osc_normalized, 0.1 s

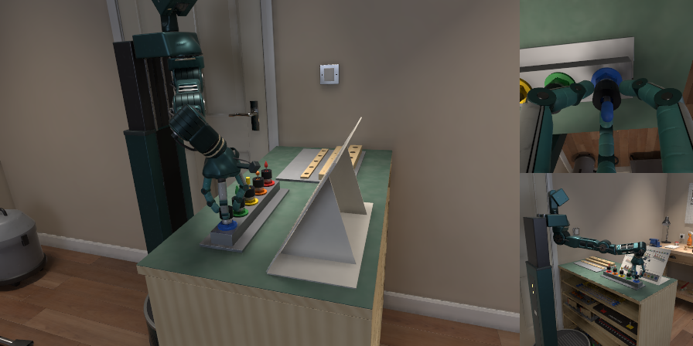R 460 -436 951, 0 0 -100, -53 -85 0, 37, tips 0 -26 153, 23 13 153, -23 13 153. Base. Camera 905 -1141 1332, -41 85 -33, 91 42 -7

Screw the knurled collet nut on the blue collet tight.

[0.000, 0.000, 0.000, 0.000, 0.000, 0.000, 0.77, 0.000, 0.004, -0.006, -0.008, -0.002, -0.012, 0.013, -0.005, -0.012, 0.000, 0.000, 0.000]
